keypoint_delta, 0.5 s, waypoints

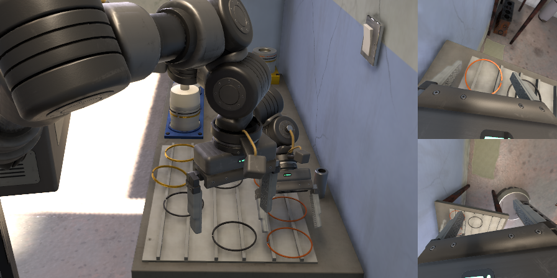R 43 428 560, 0 100 0, -90 0 -44, 110. L 192 640 798, 11 71 -70, -99 0 -16, 109. Base. Camera 700, 1 47 88, 100 -2 0

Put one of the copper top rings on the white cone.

R500500499 L503540501495500504496500496 B500500500
